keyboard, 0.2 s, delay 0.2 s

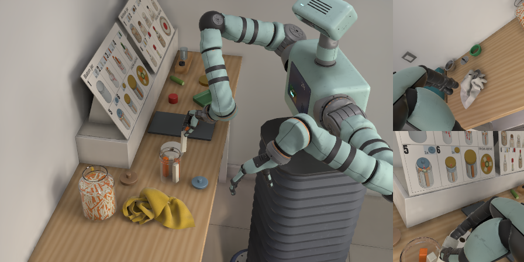R -22 1155 1482, -49 85 -19, -36 0 93, 7, tips 13 25 105, 13 52 106, 5 36 60. L 157 950 990, 0 100 0, 98 0 19, 81, tips 13 10 103, 18 -89 104, 3 -90 105. Base. Camera 1383, 1 61 79, 100 -2 0

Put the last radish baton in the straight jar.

R> a28 f3 s3 i1 l1 x3
